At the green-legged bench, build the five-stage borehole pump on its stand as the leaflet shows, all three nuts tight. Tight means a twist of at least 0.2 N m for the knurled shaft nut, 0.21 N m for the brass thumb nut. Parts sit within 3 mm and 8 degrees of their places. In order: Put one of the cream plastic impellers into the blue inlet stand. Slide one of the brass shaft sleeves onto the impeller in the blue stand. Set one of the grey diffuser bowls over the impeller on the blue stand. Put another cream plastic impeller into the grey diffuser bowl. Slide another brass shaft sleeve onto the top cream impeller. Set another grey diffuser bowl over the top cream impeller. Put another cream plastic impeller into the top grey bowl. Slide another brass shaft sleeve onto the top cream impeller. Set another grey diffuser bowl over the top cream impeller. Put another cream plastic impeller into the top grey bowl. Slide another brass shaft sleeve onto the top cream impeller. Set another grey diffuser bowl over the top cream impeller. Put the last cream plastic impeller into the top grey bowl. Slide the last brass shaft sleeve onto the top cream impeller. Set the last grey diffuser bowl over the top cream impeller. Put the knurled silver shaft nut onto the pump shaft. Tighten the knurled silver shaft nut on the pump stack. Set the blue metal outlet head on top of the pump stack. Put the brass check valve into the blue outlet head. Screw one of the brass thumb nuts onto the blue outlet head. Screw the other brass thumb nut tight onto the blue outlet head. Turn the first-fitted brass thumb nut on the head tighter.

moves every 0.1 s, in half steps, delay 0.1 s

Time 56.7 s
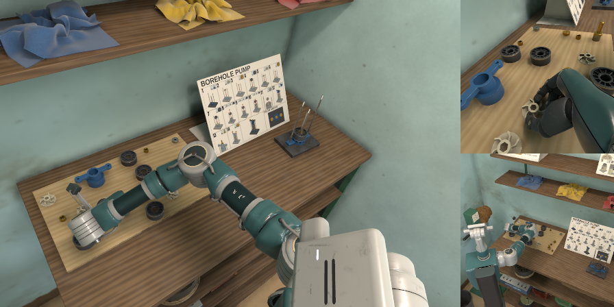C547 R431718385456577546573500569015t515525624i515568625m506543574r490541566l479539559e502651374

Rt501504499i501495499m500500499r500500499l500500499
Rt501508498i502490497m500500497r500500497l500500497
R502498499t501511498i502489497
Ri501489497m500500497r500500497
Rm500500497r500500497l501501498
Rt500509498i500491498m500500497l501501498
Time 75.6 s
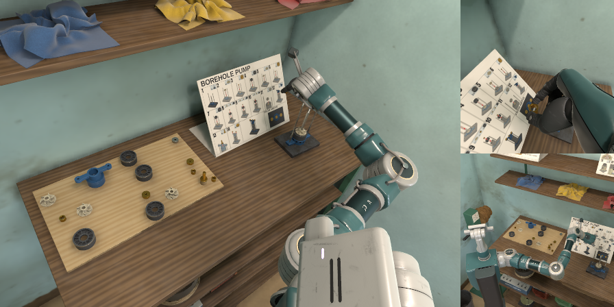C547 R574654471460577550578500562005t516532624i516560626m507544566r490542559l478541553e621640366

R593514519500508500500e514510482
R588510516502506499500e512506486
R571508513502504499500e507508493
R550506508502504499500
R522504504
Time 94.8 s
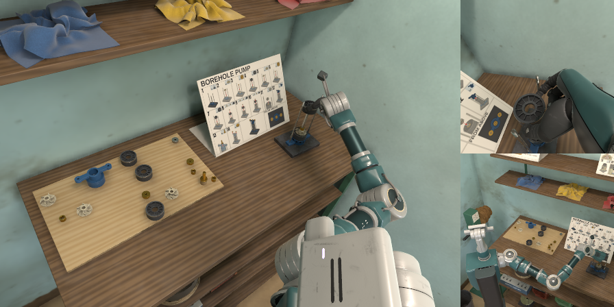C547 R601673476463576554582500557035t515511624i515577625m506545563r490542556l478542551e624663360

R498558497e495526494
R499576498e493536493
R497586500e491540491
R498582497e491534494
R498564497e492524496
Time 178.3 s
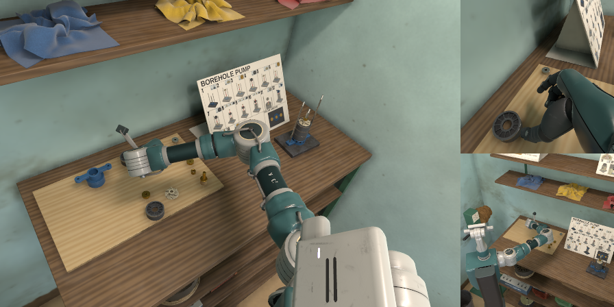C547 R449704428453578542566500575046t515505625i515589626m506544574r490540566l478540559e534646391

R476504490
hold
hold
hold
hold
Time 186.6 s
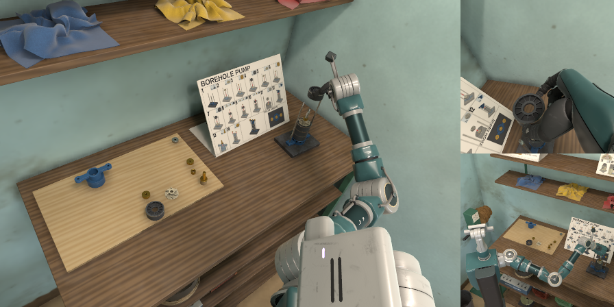C547 R602656475463576553582500557034t515511624i515576625m506545562r489543556l478542551e620661365

R495498496
R493498497
R493498497
hold
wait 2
R498516501
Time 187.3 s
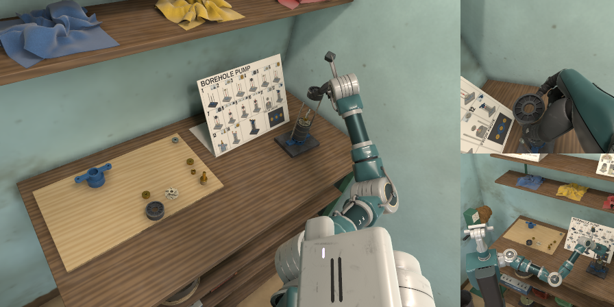C547 R602656475463576553582500557034t515511624i515576625m506545562r489543556l478542551e620661365

R499536506
R501558504501500502500e500528490
R498566501e499534488
R499560498e499532488
R498544497e500520493
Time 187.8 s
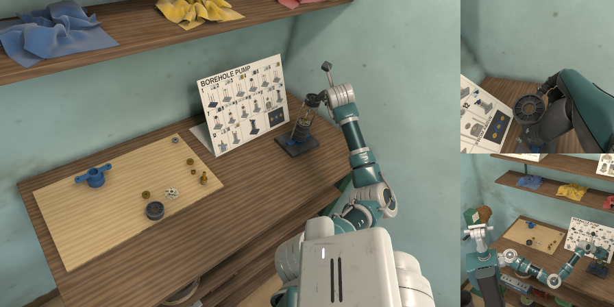C547 R602667476463576553582501557034t515511624i515576625m506545562r489543556l478542551e620666363

R496536495e498518494
R498534497
R496540498
R496546498
R498550497e495522494
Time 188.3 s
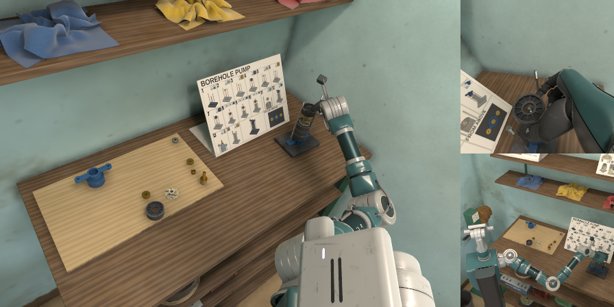C547 R602678476463576553582501557034t515511624i515576625m506545562r489543556l478542551e621671360

R498548497e494524495
R498536497e493518497
R498522497t501510499i501491499
R498510497t500503500i500497500
Rt500499500i500501500
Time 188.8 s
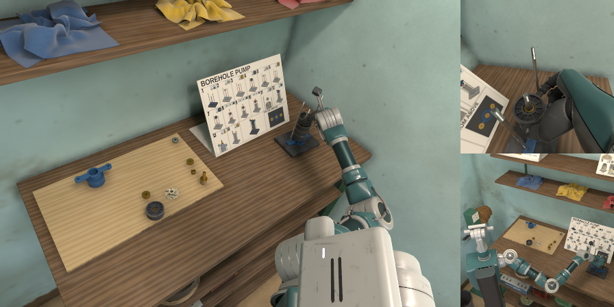C547 R601688476463576553582501557035t515511624i515576625m506545562r489543556l478542551e620675358

Rt500499500i500501500
Rt500498500i500502500
Rt500498500i500502500
Rt500497500i500503500
Rt500498500i500505500m500499502r500499502l500500501
Rt500501500m500499506r500498504l501499504
Rm500500507r501496505l501497504
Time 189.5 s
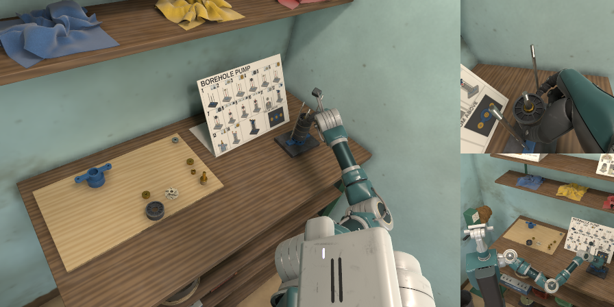C547 R601689476463576553582501557041t514507624i515581625m506544563r490543556l478542551e620675358

Rm500500506r500498506l500499504
Rm500500506r500500504l500500503
Rr500501503l500500503
Rt500501500m500500503r500500502
Rr500500502
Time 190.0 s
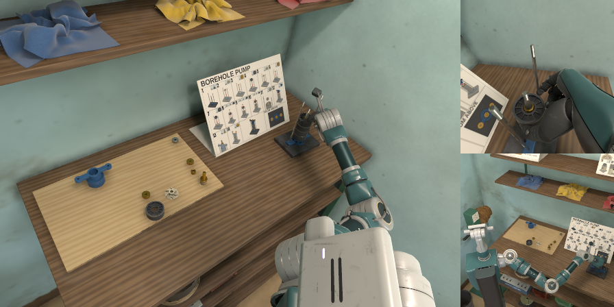C547 R601689476463576553582501557040t515509624i515584625m506544573r490541564l478540557e620675358

Rm500500501r500500502l501500501
R499488498l501500501e496488505
R499472498l501500501e496472505
R498454497e496456505
R498448497e497450507
R498448497e497450507
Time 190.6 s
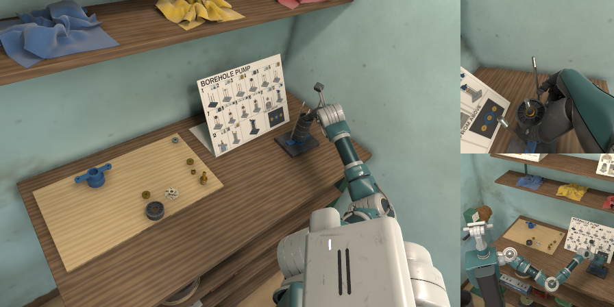C547 R602682476463576553582501557039t515509624i515584625m506544574r490541566l479539559e620671358

R496456498e496456505
R496470498e495468504
hold
hold
hold
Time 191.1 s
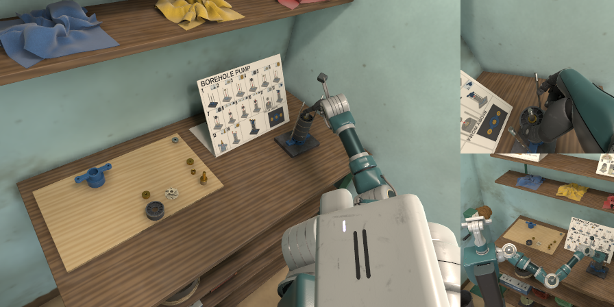C547 R601675476463576553582501557039t515509624i515584625m506544574r490541566l479539559e620661358

hold
hold
R500488493
R503476490
R508462484
R509456481
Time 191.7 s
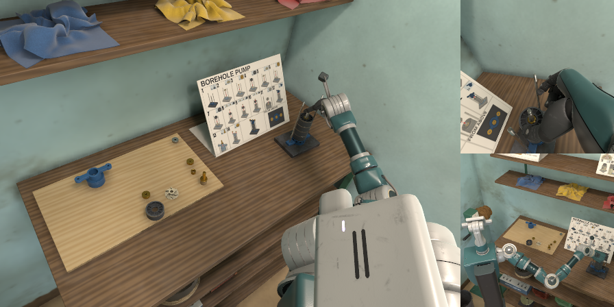C547 R602673475463576553582501557039t515509624i515584625m506544574r490541566l479539559e621661357

R506460481e504492499
R504472485
R501484492
hold
hold
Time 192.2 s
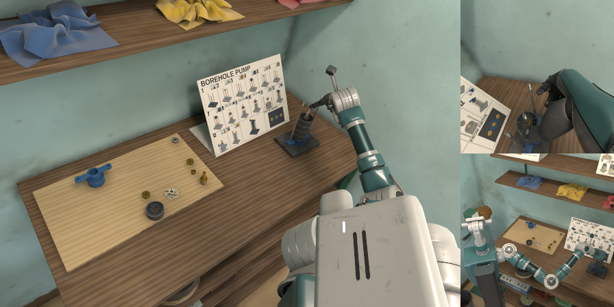C547 R604665472463576553582501557039t515509624i515584625m506544574r490541566l479539559e623659356

hold
B496498500
B486492500
B473484500
B463478500
B459477500
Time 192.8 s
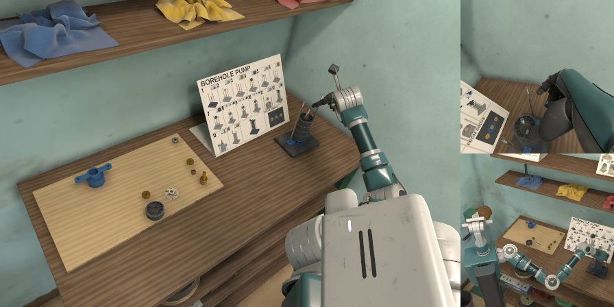C547 R608664473463576553582500557039t515509624i515584625m506544574r490541566l479539559e628658358

B463480500
B475486500
B490493500
R485494496500500497500 B497493500
B496485501
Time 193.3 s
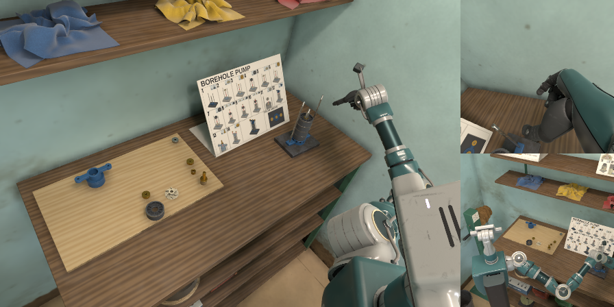C547 R628665480462576553582501557039t515509624i515584625m506544574r490541566l479539559e645659364

B491474501
B487466501
B485463500
B485464500
B488471500
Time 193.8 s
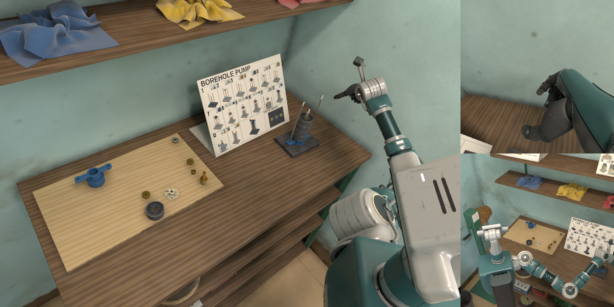C547 R633666492463576553582500557039t515509624i515584625m506544574r490541566l479539559e651658376

B492481501
hold
hold
hold
hold
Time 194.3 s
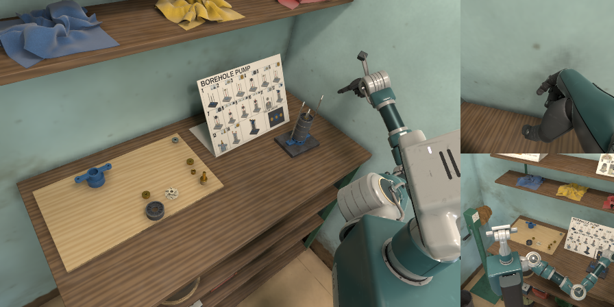C547 R638665500463576553582500557039t515509624i515584625m506544574r490541566l479539559e657658383

R500504503
hold
hold
hold
hold
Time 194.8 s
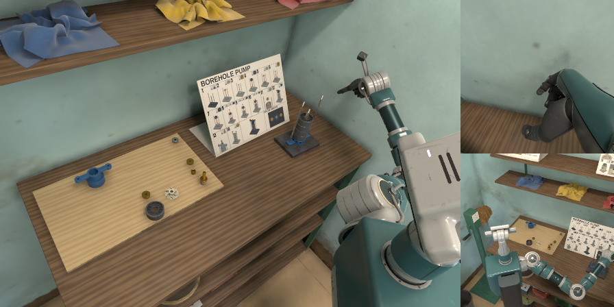C547 R637665499463576553582500557039t515509624i515584625m506544574r490541566l479539559e656658383

hold
R495496496i500499500
R485488489500498500500t500506500i500495500
R469474478500496500500t500510500
R450458465500494500500t500504500i500495500
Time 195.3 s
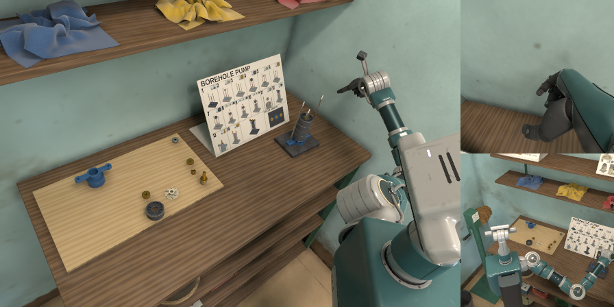C547 R636664498462576553582500558035t515512624i515581625m506544574r490541566l479539559e657658383

R433450455500492500500t500503500i500495500e501492504
R419458445500492500500t500502500i500495500e498498504
R411470441500490500500e497502502
R407486436499488498500i501497500e497504502
R407496436500488500500t501507499i501493499m500500498r500500498l500500499e495506504
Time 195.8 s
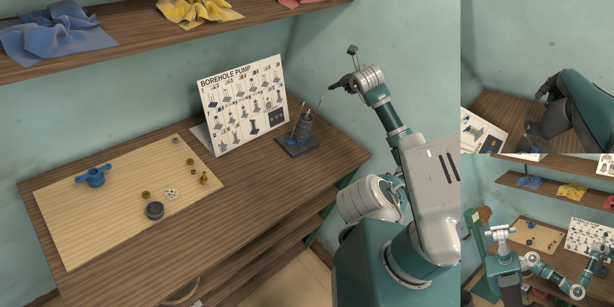C547 R617654486459576550577500563026t515518624i515575625m506544574r490541566l479539559e658657383

R407500436500488500500t500501500i500499500m499500500r500499500l500500501e494508505
R404500436498488501500i499502500m500500501r500500501e491502511
R404500436498488501500m500500501r500500501l500500501e487498517
R404500436499488498500t500499500e485494523
R405500438499488498500e481492528
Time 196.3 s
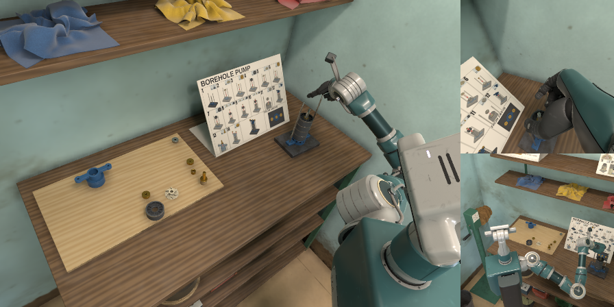C547 R594654470454576546571500570024t515519624i515574625m506543574r490540566l479539560e656658384

R407500436499490498500e479494532
R406498435498490501500
R404498436500488500500e478462541
R404500436500488500500e480440544
R406500435500488500500e466444549
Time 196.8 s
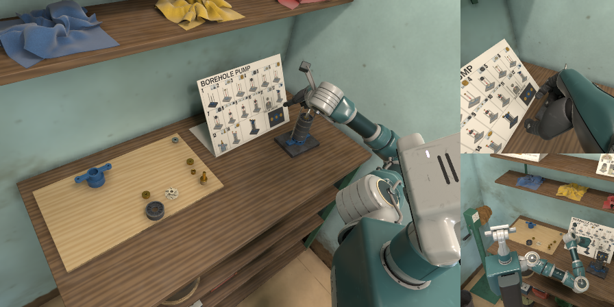C547 R570654454451576542564499577025t515519624i515575625m506544574r490540566l479539560e651654393

R406500435498488501500e450468554
R407500436497488500500e435478557
R405500438499488498500e423476558
R406500435500488500500
R406498435500488500500
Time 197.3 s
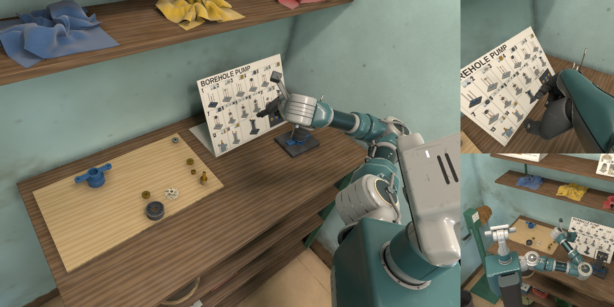C547 R546654438447576536556500583025t515519624i515575625m506544574r490540566l479539560e637643407

R408498434500488500500
R408498434500490500500
R408500434498490501500
R409500435498488501500
R409500435500488500500
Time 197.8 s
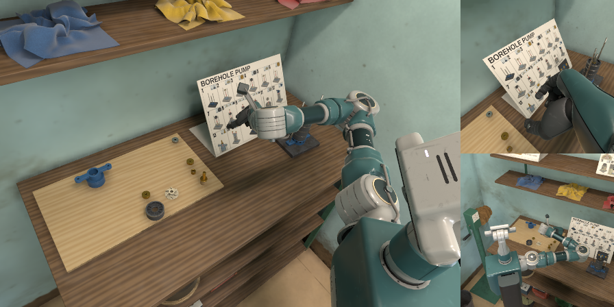C547 R522654421444576531548500588025t515519624i515575625m506544574r490540566l479539560e611632420

R410500434500488500500
R412506436499490498500
R419526440500490500500e407474494
R433554448500490500500
R453578462
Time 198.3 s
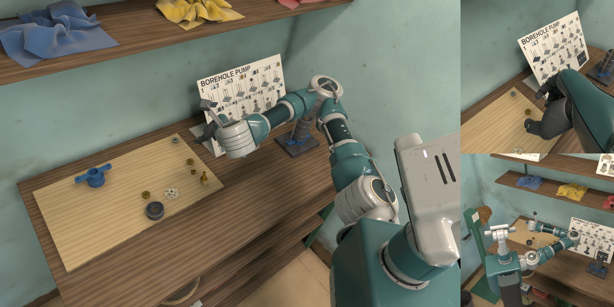C547 R499658406441577526540499592025t515519624i515575625m506544574r490540566l479539560e582624421

R470598475498496501500
R478606479498496501500
R479606481500496500500
R479606481500496500500
R479606481e456526487
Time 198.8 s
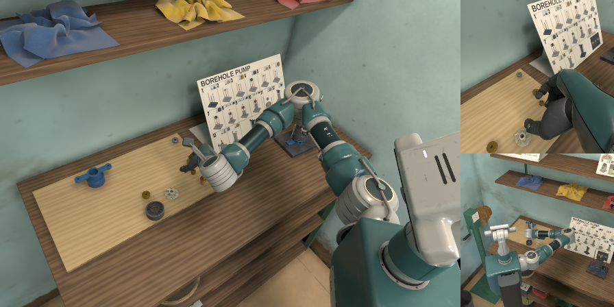C547 R491683400441577524537500593025t515519624i515575625m506544574r490540566l479539560e568628419

R479602481500496500500
R482594481
R487574485500498500500
R492550489
R496524495
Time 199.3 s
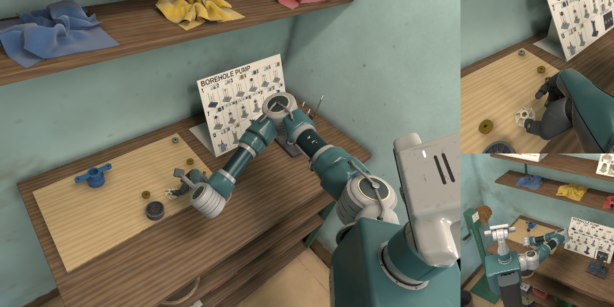C547 R486707397440577522535500594025t515519624i515575625m506544574r490540566l479539560e557636414

R500508497
hold
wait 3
R505498496
hold
hold
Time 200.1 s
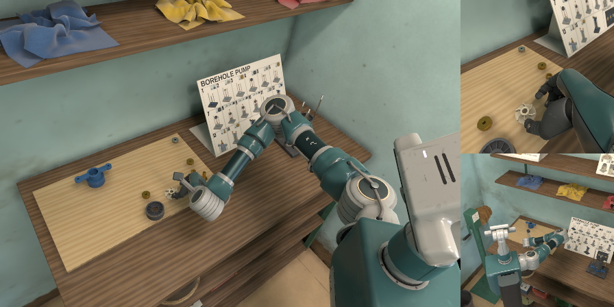C547 R486709396440577522535500594025t515519624i515575625m506544574r490540566l479539560e555638414

hold
R491506501500498500500
R482516506
R474526509501496502500
R474532509
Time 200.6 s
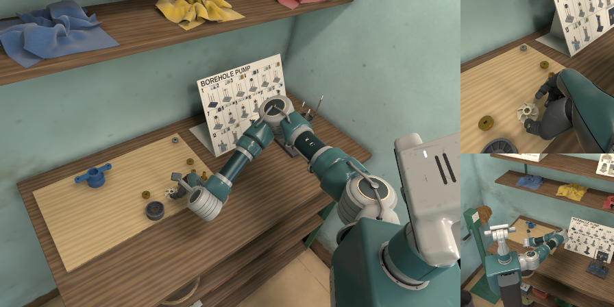C547 R483711397440577521534500594025t515519624i515575625m506544574r490540566l479539560e555639413

R484530505
R493524500500498500500
R500514497
hold
hold
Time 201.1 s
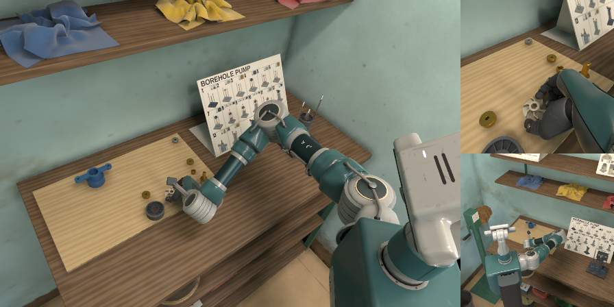C547 R480718399439576520532500595025t515519624i515575625m506544574r490540566l479539560e552641411

R502498499t500503500i500498500
Rt500505500i500496500
Ri500496500
Rt500504500i500496500
Rt500503500i500496500
Rt500503500i500496500
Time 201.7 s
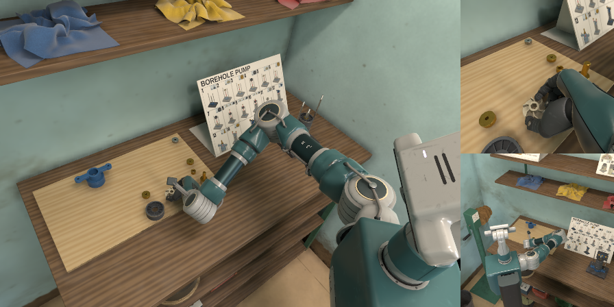C547 R480718399439577520532500595018t515524624i515571625m506543574r490540566l479539560e552642411

Rt500504500i500495500
Ri500498500
Rt500501500
Rt500505499i501494499m500500499r500500499l500500499
Rt500509497i501490497m500500497r500500497l501500497
Rt501511497i502488497
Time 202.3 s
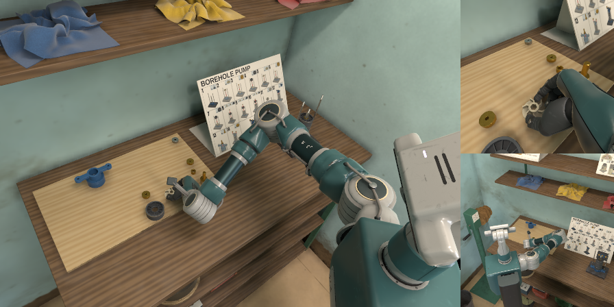C547 R480718399439576520532500595014t515527625i515569626m506543574r490540566l479539560e552641411

Rm500500497r500500497
Rm500500497r500500497l501500497
Rm500500497
Rm500500497r500500497
Rm500500497r500500497l500500498
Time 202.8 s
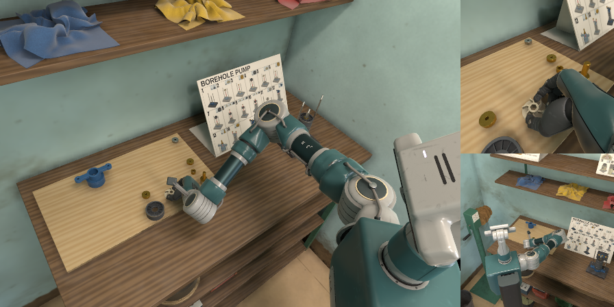C547 R480718399439576520532500595015t515526624i516568626m506544569r490540561l479539555e552641411

R500496497
R502480499m500500497r500501497l500500498
R504458499
R521438509500504500500
R541430522500508500500m500501498r499501499l500501499
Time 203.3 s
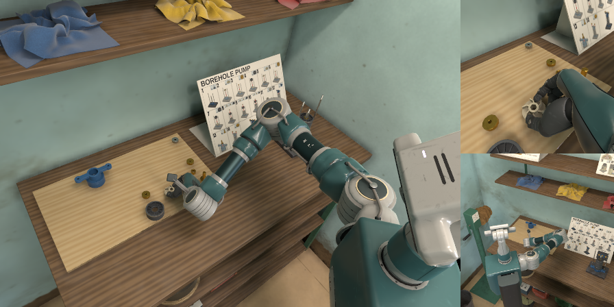C547 R480712399439577521532500595015t515526624i516568626m506544565r490541557l479539552e553640412

R563436539500514500500
R577448548501516502500
R583454553500518500500r500502499l500501499
R583454553500518500500
R585454552502518499500
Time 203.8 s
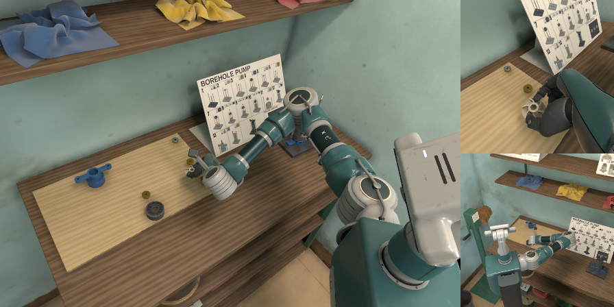C547 R498698410442577528544501590015t515526624i516568625m506545563r490542556l478541551e571634419

R585454552503518500500
R585454552502518499500
R583454553500518500500
R583454553500518500500
R585454552500518500500
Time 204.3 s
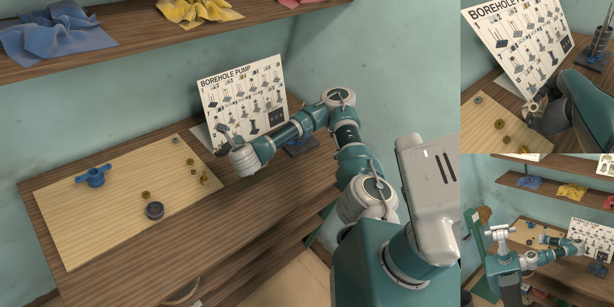C547 R520686425447577537557500582015t515526624i516568625m506545563r490543556l478541551e597632422

R584454551500518500500e604510477
R584454551502516499500e601518472
R583454553503516500500
R585454552503518500500
R585454552500518500500
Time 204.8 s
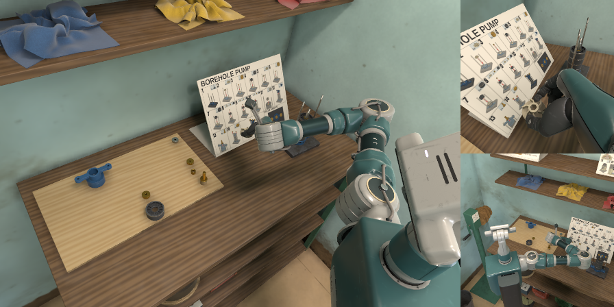C547 R541675439453576544569500573015t515526624i516568625m506545563r490543556l478541551e623634416

R584454551500518500500e573486462
R583454553500518500500e566468462
R582454552502518499500
R582454552502518499500
R582456552501518502500
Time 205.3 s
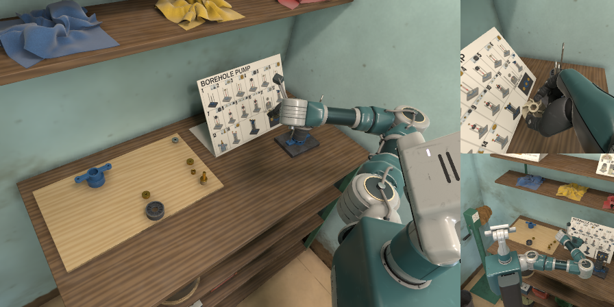C547 R563664453461577551579500561015t515526624i516568625m506545563r490543556l478541551e641631406

R581460555501516502500
R584468555500516500500
R584480555502516499500e533484467
R583492553502516499500
R579502551500512500500
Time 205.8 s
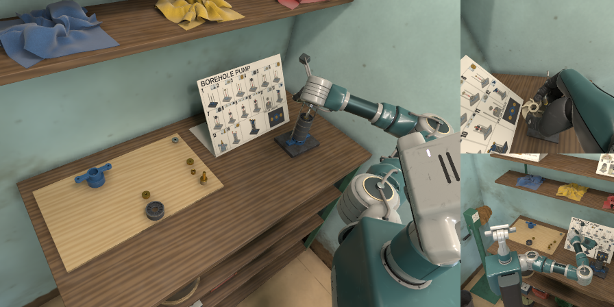C547 R585656467468577556587500549015t515526624i516568625m506545563r490543556l478541551e652629396

R575506549500510500500
R561508537502510499500e515508484
R543506526e509510491
R518504512e502504496
R505502504500502500500
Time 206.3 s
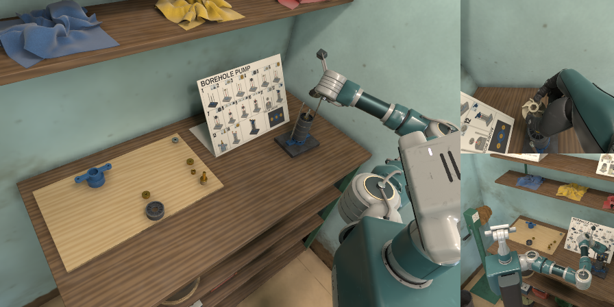C547 R601658478473577558591500543015t515526624i516568625m506545563r490543556l478541551e657629390

hold
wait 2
R498498497
R495498496
hold
hold
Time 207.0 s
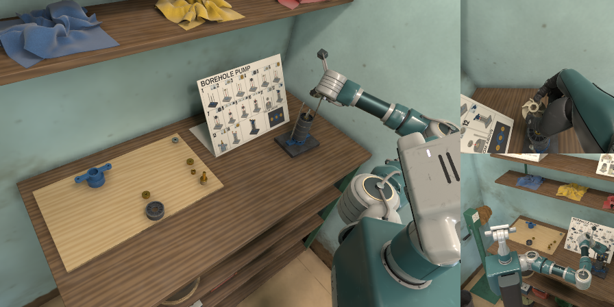C547 R601658478473577558591500542015t515526624i516568625m506545563r490543556l478541551e657629390

R496500498
hold
hold
R497514492
R495534489
R496550491
